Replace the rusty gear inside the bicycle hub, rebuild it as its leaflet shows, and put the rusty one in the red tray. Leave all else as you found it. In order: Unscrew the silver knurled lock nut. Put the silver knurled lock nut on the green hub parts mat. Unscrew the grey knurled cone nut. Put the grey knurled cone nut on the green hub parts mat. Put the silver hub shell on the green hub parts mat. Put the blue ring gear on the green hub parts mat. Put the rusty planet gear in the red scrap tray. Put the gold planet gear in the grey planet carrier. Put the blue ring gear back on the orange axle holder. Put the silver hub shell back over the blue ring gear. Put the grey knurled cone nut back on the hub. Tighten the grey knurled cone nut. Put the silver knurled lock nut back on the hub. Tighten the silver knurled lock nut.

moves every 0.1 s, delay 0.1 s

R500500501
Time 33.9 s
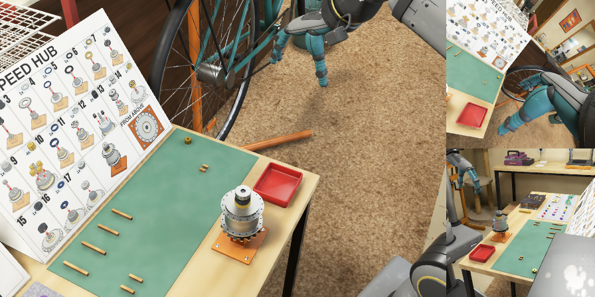C543 R535613419500600500430500572081t513490603i520589604m505590605e600597346

hold
Ri501500500
Rm501500500
Ri502500500m502500500
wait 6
R500501501e501495498
Re503490497
Re504484495
Re505481495
Re505479495
Re505479495
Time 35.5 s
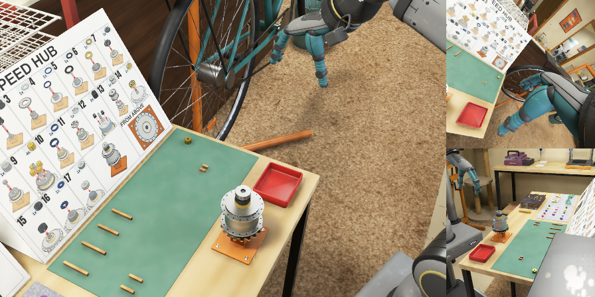C543 R535613419500600500430500572081t513490603i520589604m505590605e602591344

R500499501e504480496
Re503484497
hold
hold
hold
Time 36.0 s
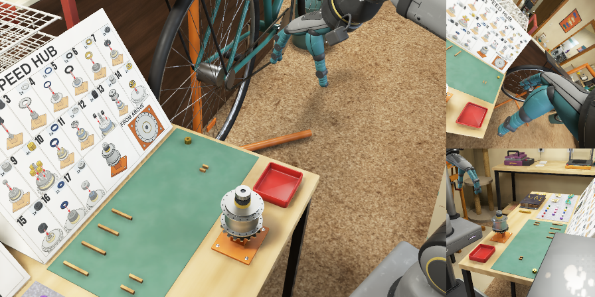C543 R535613419500600500430500572081t513490603i520589604m505590605e603585343

hold
R495500495t500505501i500492501m500494500
R490501487t500511501i500486501m500489500
R482505475t500512501i500486501m500488500
R477511465t500513500i500489500m500488500
R473521459t500511500i500489500m500488500
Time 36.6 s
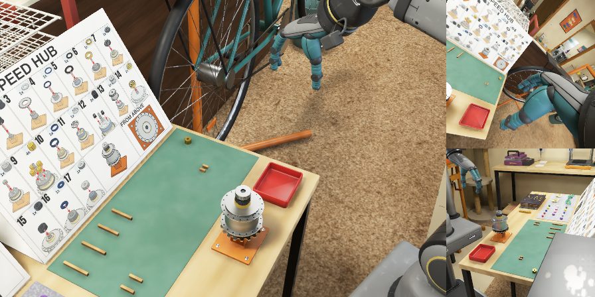C543 R531614414500600500430500572064t513500605i520575606m505579605e604586341

R471531457t500512500i500489500m500488500
R471539458t500502500i500501500m500498500
R472543459t501514499i500496499m500495499
R473541460t500501500i500497500m500498500
R475536463t500504500m500495500
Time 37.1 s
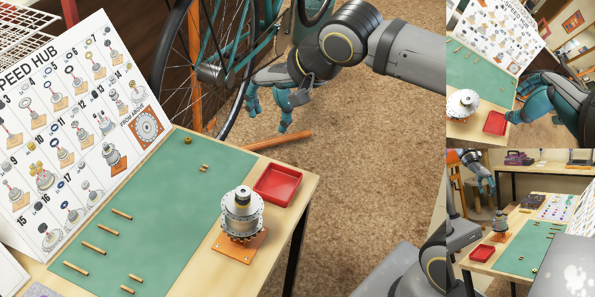C543 R520628397500600501430500572040t513514604i520566605m505568605e605587337

R479527469t500506499i500496500m500496500
R484519477t501524494i499489498m500489497
R491510486t500503500i500498500m500498500
Rt499494501i500503500m500501501
hold
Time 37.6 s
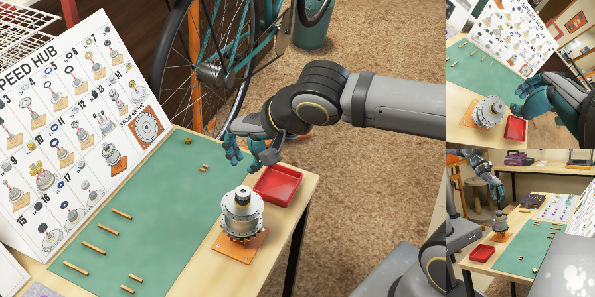C543 R512637386500600500430500572020t513527603i519558605m505560604e604587336

hold
Rt500497500m500501500
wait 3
R500499502
hold
hold
R500500502
hold
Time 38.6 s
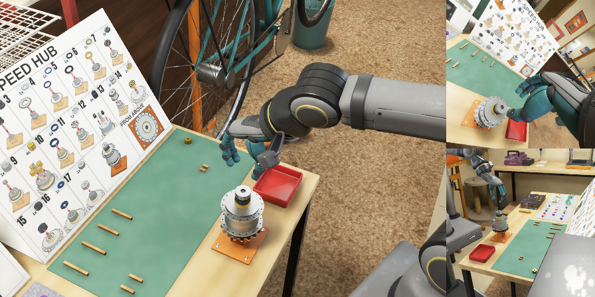C543 R512637386500600500430500572035t512516604i520563605m505563605e604587337

hold
R500501501500508500500
R500501501500516500500
R499502501500530500500
R499503501500541500500
R500505501500551500500
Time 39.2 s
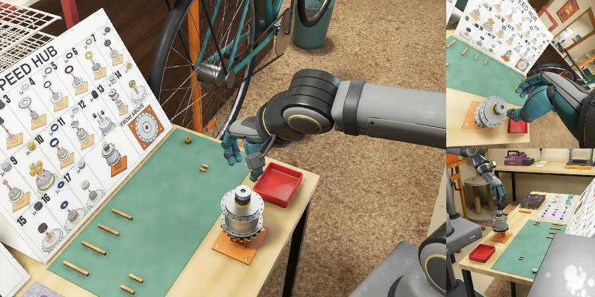C543 R512638386500600500452500588035t512516604i520563605m505563605e600587335

R500505501500556500500
R500506501500558500500
R500505501500558500500
R500503501500557501500e460498593
R500502502501554501500
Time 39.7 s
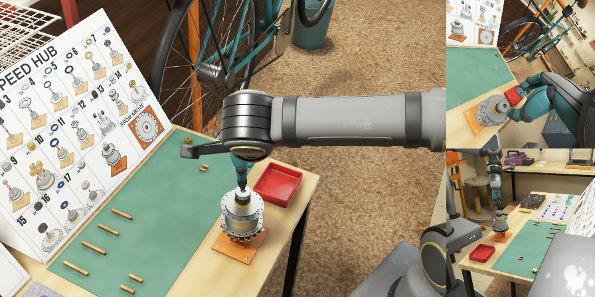C543 R512640386501600499529501596035t512516604i520563605m505563605e584584351

R500502502501545500500
R500504502501535499500
R500504500500522499500
R500502500
hold
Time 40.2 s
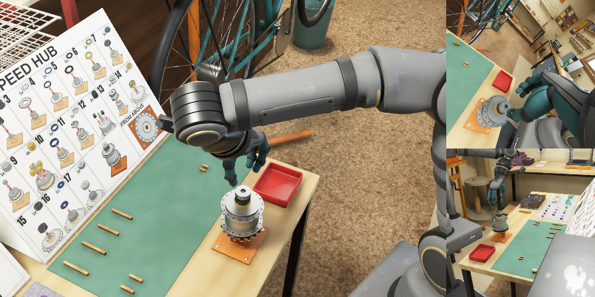C543 R512641386500600500569500572035t512516604i520563605m505563605e574589371

hold
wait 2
R501502501500506500500
R501506501500513500500e491503501
R501510501500523500500e485505501
R500513500500528500500e482506500
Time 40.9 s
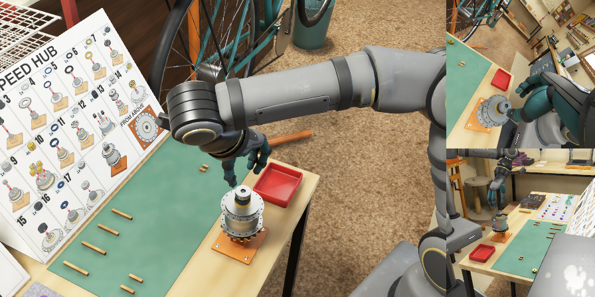C543 R512642386500600500575500566035t512516604i520563605m505563605e571589372

R500516500500529500500e483507500
R500517501500525500500e485506500
R501517501500517500500e490504499
R501515501t500503500i500498500m500497500e494502498
R501511500t500505500i500496500m500495500e497500497
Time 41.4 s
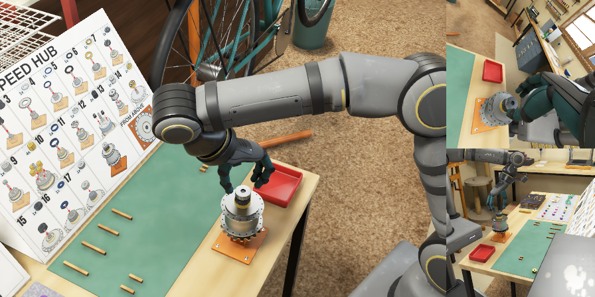C543 R512649386500600500593500536035t512516604i520563605m505563605e566592372

R500507501i500496500m500495500e499499496
Rt500504500i500496500m500495500
Rt500504500i500496500m500495500
Ri500496500m500495500
Rt500504500i500496500m500500499
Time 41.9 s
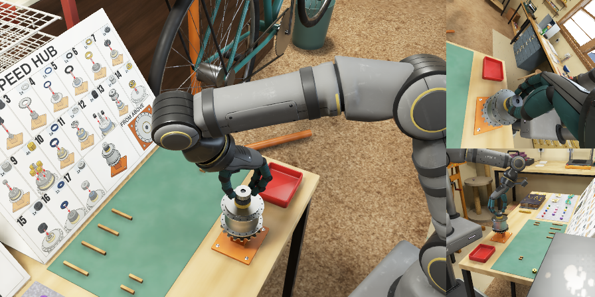C543 R512651386500600500594500535023t513522604i520557605m505557606e566591371

Rt500499500i500496500m500500499
Ri500495500
Rt501509498i500496499m500493499
Rt502518495i499493498m500490497
R500500500500491500500t501515496i499495498m500492498
R500500500500474500500t501516496i499493498m500492497
R500499501500455500500t501518494i499492497m499490496
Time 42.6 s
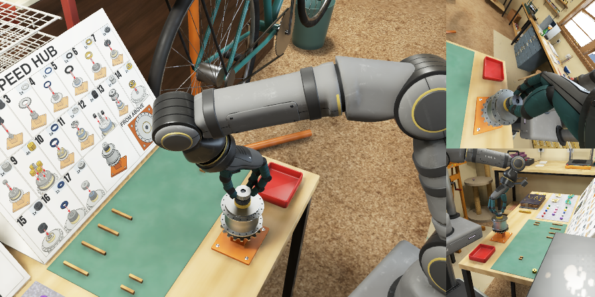C543 R512651386500600500592500539019t513524604i520554605m505555605e566591371

R500499501500438500500
R500499501500428500500
R501499501500423500500
R501499501500422500500t501520493i498491497m501489496
R501500501501422500500t502523491i498490496m500488495
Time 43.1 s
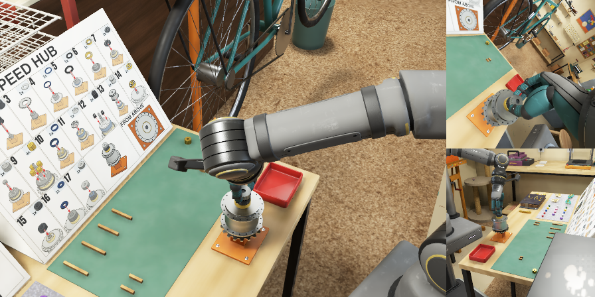C543 R512651386500600499516501599018t513524604i520554605m505555605e586584352

R501499501501423500500t502525490i498488496
R501499501500424501500t501525490
R500498502500426501500m500488495
R500499502499429501500
R500499502500431501500
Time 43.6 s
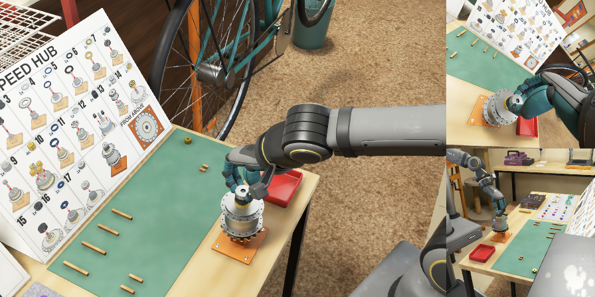C543 R512651386501600500422501562017t514525604i520555605m504554605e605585343

R500499502499432501500
R500499502499432501500
R499500502499429500500t499523491
R499500502499426500500
R499499502499423500500
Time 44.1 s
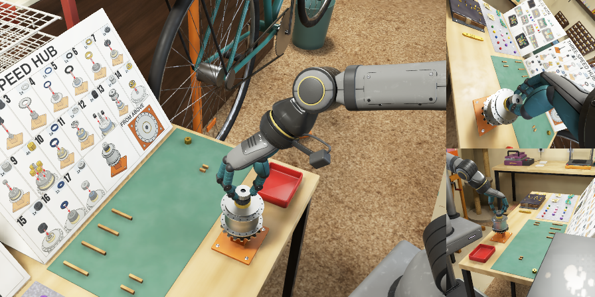C543 R513651386501600501405501470017t514525604i520555605m504555605e601584359

R499499502499422501500
R499499501499421501500
R499499501499422501500
R499499501499430500500
R499499501498442499500t498520492i498489496m500489495
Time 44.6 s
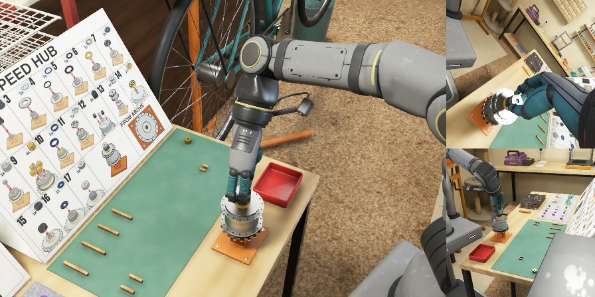C543 R512651386499600501481501402017t514525604i520555605m504555605e570587359

R499499500499459498500t499509498i499495499m500495499
R499499500499475499500t500499500i500501500m500501500
R499499500500489499500
R499500501500500499500t500499500i500502500m500502500
R500500501500514499500t499498500i500502500m500502500
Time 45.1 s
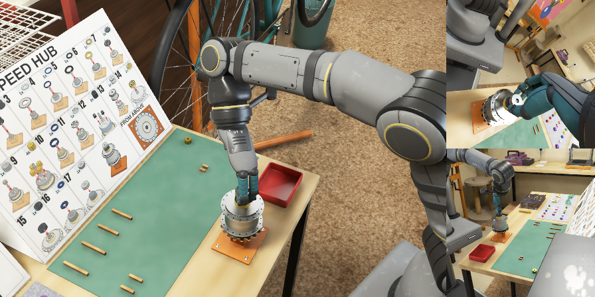C543 R512651386500600500518500402022t514523604i520557605m504557606e562591360

R500500500500527500500t499497500i500504500m500504500e514493496
R501499500500545500500m500503500
R501499500500561500500t500497500i500502500
R501499501500572500500t500498500i500499500m501500500
R501499501499577500500t499499500i500499500
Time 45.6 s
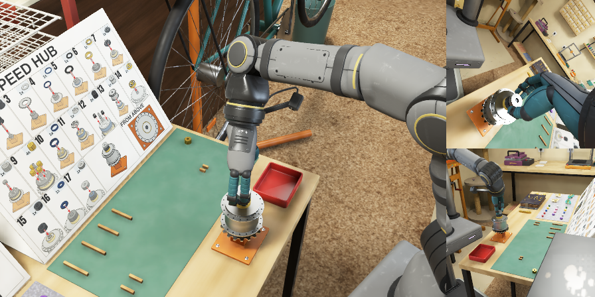C543 R512651386501600501457501410029t514519604i520560605m504560606e576586359

R501500500499577501500
R500499500500577501500
R500498500501575501500
R499497501501572502500
R499497501501569502500
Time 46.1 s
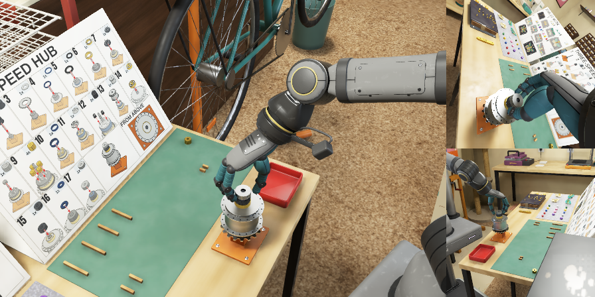C543 R513651386502600499400502495028t513519604i520560605m505560606e606585357

R499498501501568501500
R499499500501568500500
R499500501501571500500
R499501501501573500500
R499500502501576500500
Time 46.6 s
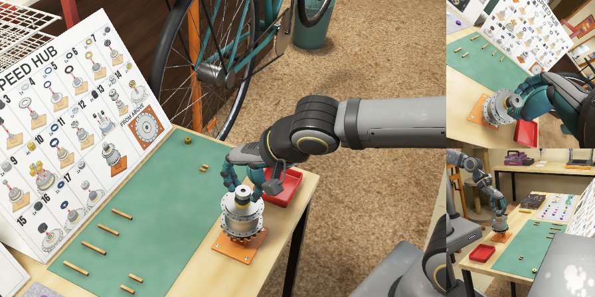C543 R513651386501600499440501580028t513519604i520560605m505560606e602585341

R499500502501577500500
R499499502501578500500
R499499502501578500500
R500499502501579500500
R500499502501577499500t500503500i500497500m500496500
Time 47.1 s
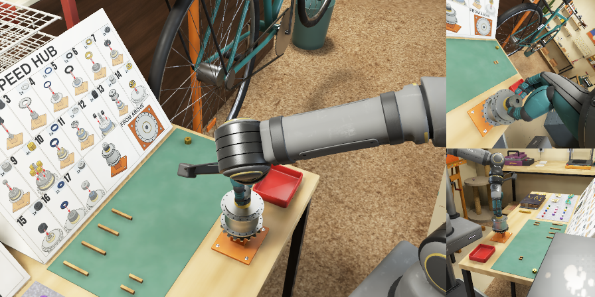C543 R512651386499600499532501595028t513519604i520560605m505560606e585584353

R501500501500571498500t500505500i500495500m500494500
R501501501500560498500i500495500
R501501500500539498500t500504500i500495500m500499500
Rt500499500i500495500
Rt501506499i499497499m500495498
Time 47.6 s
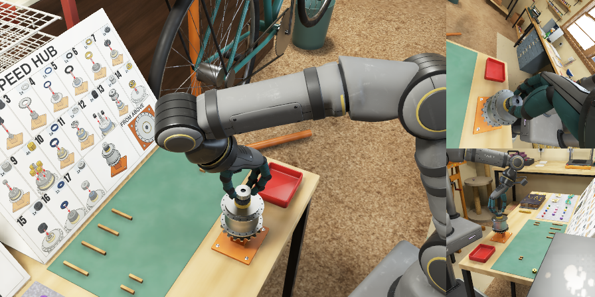C543 R512651386500600501593500537021t512522605i520554606m505557606e566591371

Rt502516495i499493497m500490496
Rt503520494i498492497m500489496
hold
Ri498491497
hold
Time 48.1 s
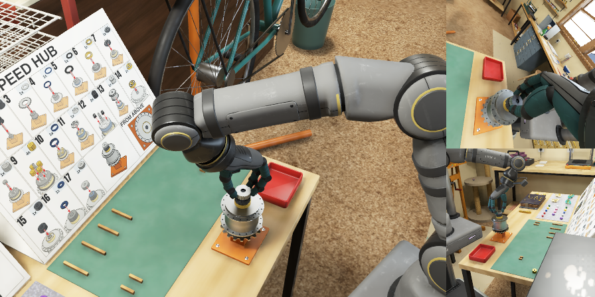C543 R512651386500600500593500536018t512524604i520554605m505555605e566591371

Rt502519494m499490496
R501499500
hold
hold
R501500500500484500500t503521493i498490497m500489496
R501500500500465500500t503522492i498489497
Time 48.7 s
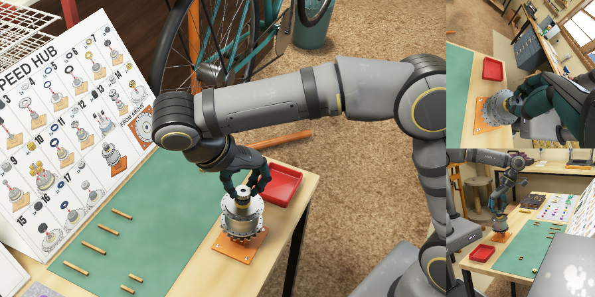C543 R512651386500600500593500536018t512523604i520554605m504554605e566591371

R501499500500444500500t503523491m500488495
R501499500500432500500t501522492m500489496
R500499501500425500500t499521492
R501499501500423500500
R501500501500422500500
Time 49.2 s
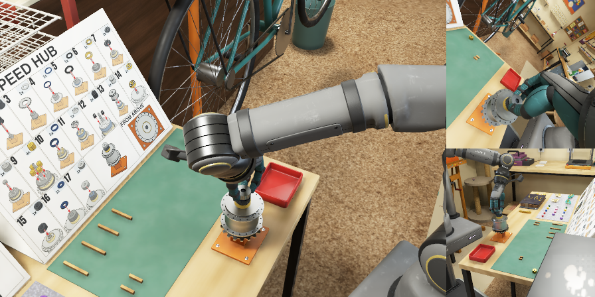C543 R512651386500600499537501593017t515524604i520555605m504554605e584584354

R501500501500422500500
R500499501500423500500t498520493m501490496
R500499501500425501500
R500499501500427502500
R500499501500430502500
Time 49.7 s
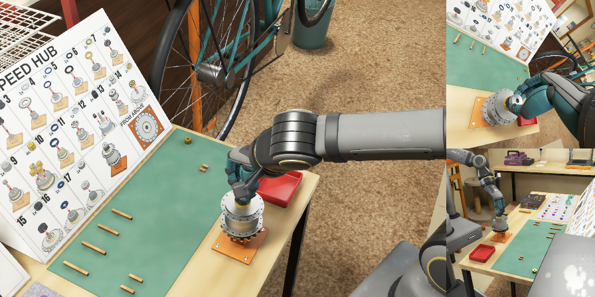C543 R512651386501600500436501576018t514524604i520555606m505554606e604585342

R500499501500431501500
R500500502500432500500
R500500501499431500500
R500500501499428500500
R500500501498425500500
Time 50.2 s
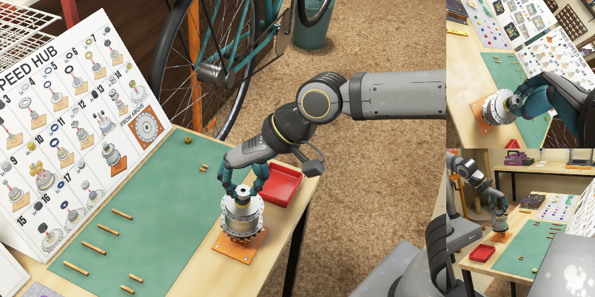C543 R513651386501600501400501490018t513524604i520554606m505555606e604584358

R500499501499422501500
R499499501499421501500
R499499501499421501500
R499499501499426500500
R499500501499436499500
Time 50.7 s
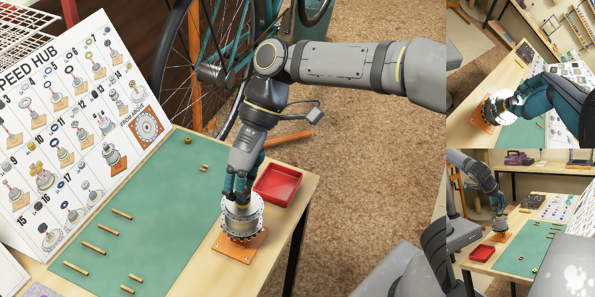C543 R512651386499600501462501407018t512524604i520554605m505555606e572587359

R500500500499450499500t500512496i499493498m500493497e458518501
R500500500499467499500t500502500i500499500m500499500
Rt500499500i500501500m500501500
R500500501500495499500t500499500i500502500m500502500
R500500501500507499500t499499500i500502500m500503500
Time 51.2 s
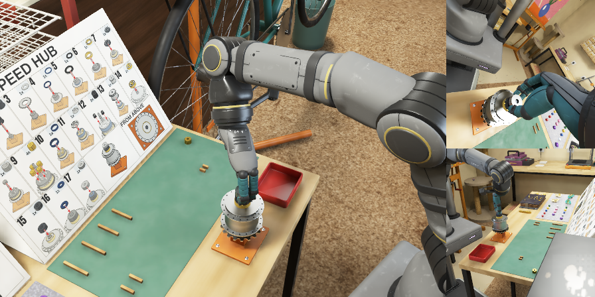C543 R512651386499600500518500402021t513522605i520555606m505555606e561591359

R500500501500520499500t499498500i500503500m500503500
R500499500500536500500t499496500i500505500m500505500
R500499500500554500500t500497500i500504500m500503500
R501499500500567500500i500502500
R501499501500575500500
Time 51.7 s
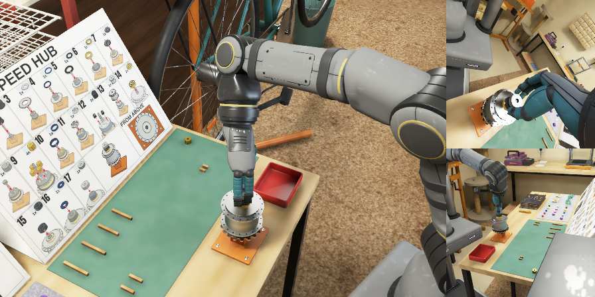C543 R512651386500600501476501403030t512518605i520560606m505560606e573587359

R501499501500577501500m500500499
R501499501500578501500
R500499501500577501500
R500498500500574502500t500501500
R499497500501570502500
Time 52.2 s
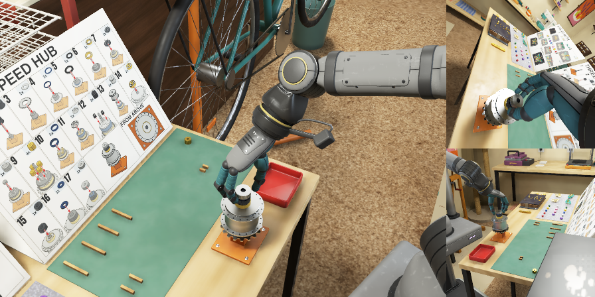C543 R513651386502600499403502475030t513518605i520560606m505560605e605585358

R499498500501568501500
R499499501501568501500
R499500501501569500500
R499500502501572500500
R499500502501574500500
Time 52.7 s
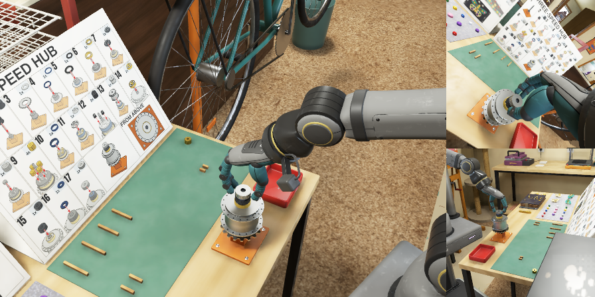C543 R513651386501600499425501566029t513519605i520560606m505560605e604586342

R499500502501577500500
R499499502501578500500
R499499501501579500500
R500498502501579500500
R500499502501579499500t500501500i500498500e438515563
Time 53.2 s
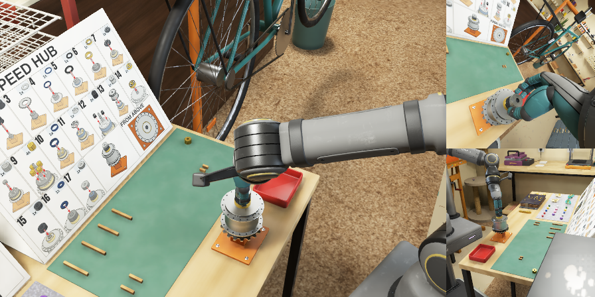C543 R512651386500600499511501599029t513519605i520560606m505560605e587584350

R501500502500574499500t500505500i500494500m500495500
R501501501500566498500i500494500
R501501501500549498500t500505500i500493500
R501500501500529498500t500502500i500498500m500495500
Rt501505499i499496499m500498500
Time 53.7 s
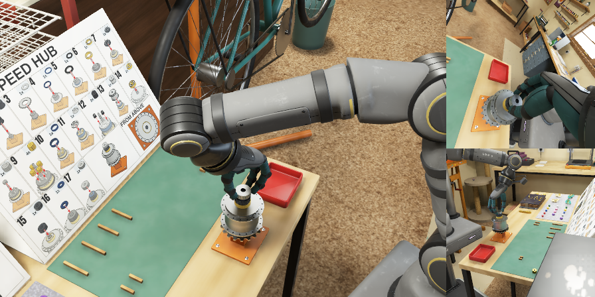C543 R512650386499600500591501541021t512522605i521555606m505556605e566591370

Rt502514496i498493497m500495498
Rt503521493i498489496m500492496
Rt503522492i498489496m500491496
R501500500500496500500t503522492i498488496m499490496
R501500500500481500500
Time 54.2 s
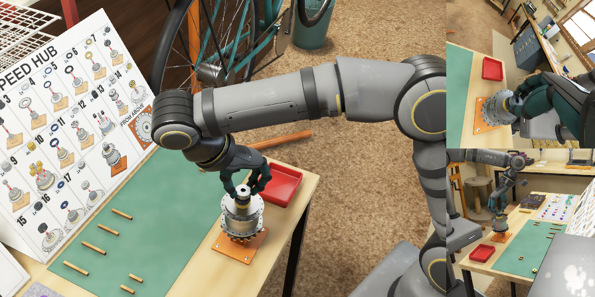C543 R512651386500600500593500536018t512524604i520554605m506555605e566591370

R501499500500463500500t503518494i498489497m499492497
R501499500500444501500t503520493i498488497m500492497
R501499501500432500500t502521492i498487496
R501499501500425500500m500491497
R501500501500423499500t501521493
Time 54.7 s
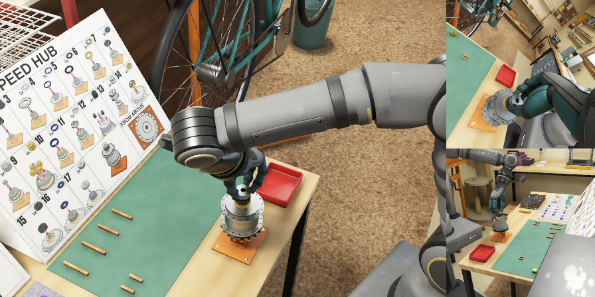C543 R512651386499600500555501584018t514524604i520554606m505554605e579585359

R500500501500422500500
R500500501500422500500
R500499501500423501500
R500499501500425501500
R500499501500427501500t500521493
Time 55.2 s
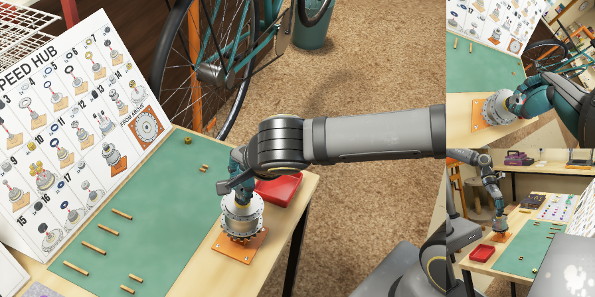C543 R512651386501600499461501592017t514524604i520554606m504554605e598585342

R500499501500430501500
R500499501500431501500
R500500501499431501500
R500500501499428500500
R500500501499425500500
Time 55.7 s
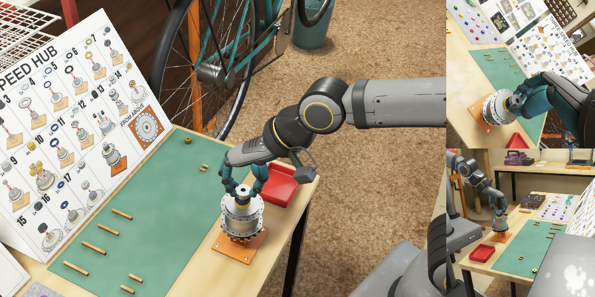C543 R513650386501600501400501507018t513524604i520554606m504554605e607585356

R500500501499423500500
R499499501499422501500t500520493m501491496
R499499501499421501500
R499499500499421500500
R499500500499427499500
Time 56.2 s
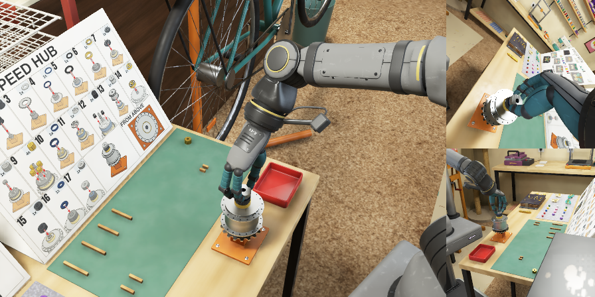C543 R512650386500600501437501422018t513524604i521554606m505555605e584584359

R500500500499438499500
R500500500498454499500t500511497i499494498m500495498
R500500500499470499500t500501500i500500501m500500501
Rt500499500i500501500m500501500
R500500500500497499500t500499500i500502500m500502500
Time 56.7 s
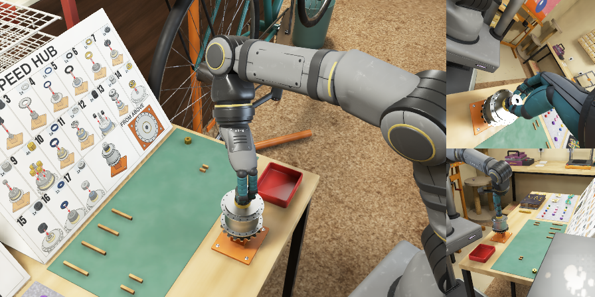C543 R512650386499600500514500401019t513523605i521555606m505555605e562591359

R500500500500510499500t500499499i500502499m500503499
R500500500500523500500t500498500i500503500m500503500
R501499501500540500500t500496500i500505500m500504500
R501499501500557501500i499503500m500502500
R501499501500569500500t500498500
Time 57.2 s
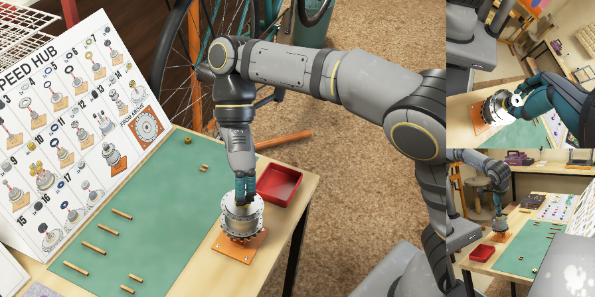C543 R512650386500600501491501400028t513519605i521559606m505560605e569588359

R501499500499575500500
R501499500499577500500
R501499500499578501500
R500499500500577501500
R499498501501575502500
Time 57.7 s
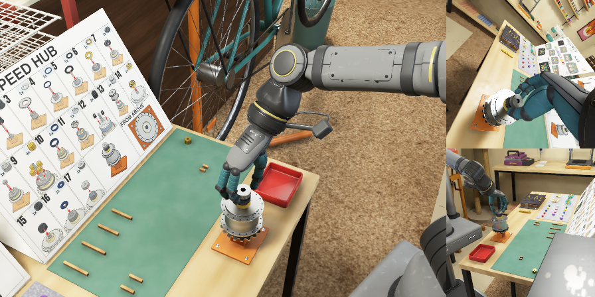C543 R513651386502600499409502459029t513518605i520560606m505560605e601584359

R499497501502572501500
R499498501502570501500
R499499501501569501500
R499500501501570501500
R499500501501572500500
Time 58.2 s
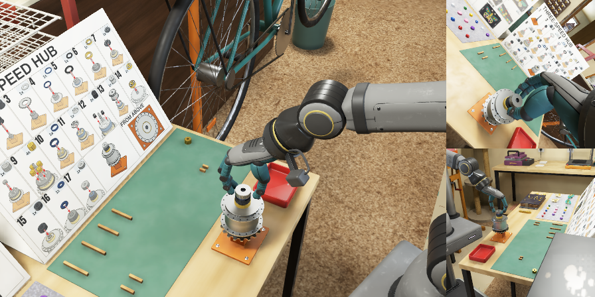C543 R513650386501600499417501555029t513518605i520560606m505560605e605585343

R499500501501575500500
R499500502501577500500
R499499502501578500500
R499498502501578500500
R500498502501579500500e437509567
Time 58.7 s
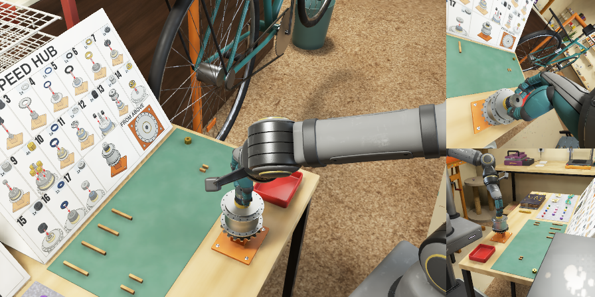C543 R512651386500600499507501600029t513518605i520560606m505560605e586584351

R500499502501578499500t500503500i500496500m500498500
R501500501500572498500t500506500i500494500m500495500
R501501501500563498500t500506500i500494500
R501501501500543498500t500506500i500494500m500495500
Rt500503499i500497499m500499500
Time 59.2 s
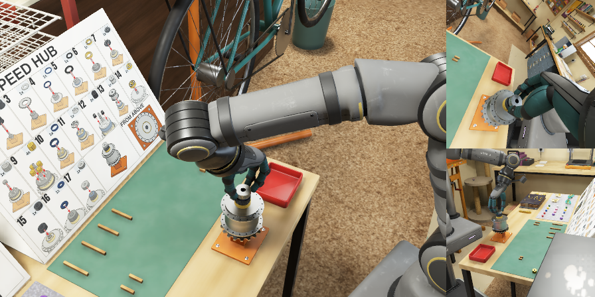C543 R512650386499600500588501547022t512522605i520556606m505556605e567590369

R501500500500508499500t502512497i499494498m500496498
R500500500t503520493i498491496m500492496
Rt504522492i498489496m499490496
Rt504522492i498488496
R501500501500493500500t503515496i499490498m499493498
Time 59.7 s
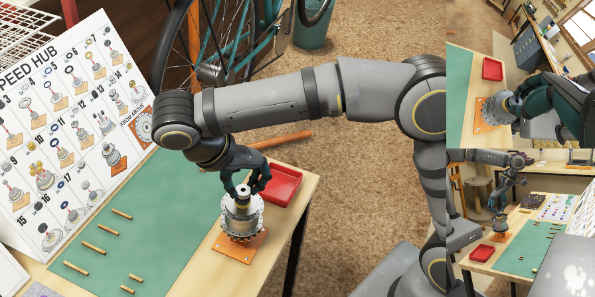C543 R512650386500600500593500536019t512524604i520555605m506555605e566591370

R501500501499477500500
R501499501499457500500t504515496
R501499501499439500500t503517495
R500499501500429500500t502516495i498491497m500495498
R500500501500424500500t501515495
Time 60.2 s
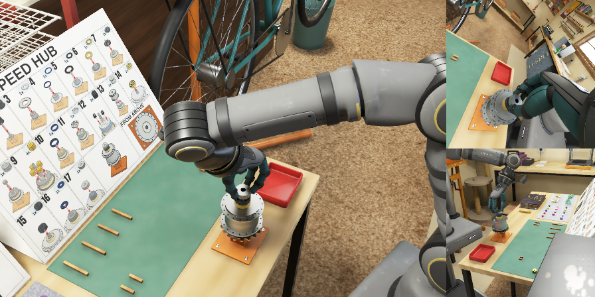C543 R512650386500600499566501575018t514524605i521554606m504554605e576586362

R500500501501423500500t501517494i498490496m501494497
R500500501500422500500t501519493i498489496m501493497
R500499501500422500500t501521492i498488496m500492497
R500499501500423501500m500492497
R500499501500425501500t500521493
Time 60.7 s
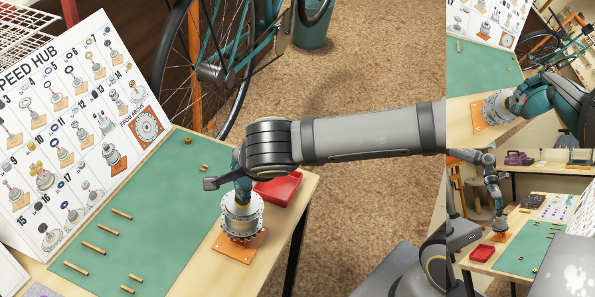C543 R513650386501600499465501594018t514524604i521555605m505554604e599585341

R500499501500428502500t500520493i497487496
R499499501500430501500
R499499501500431501500
R499500501499430500500
R499500501499427500500
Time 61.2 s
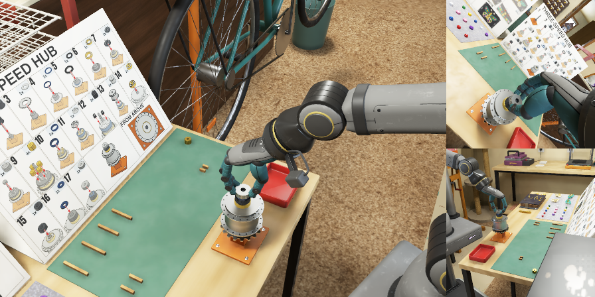C543 R513650386501600500405501530018t514525604i520555606m505555605e608585350

R499500501500424500500
R500500501500422501500
R500499501500422502500
R500499500500422501500
R499499500500422501500
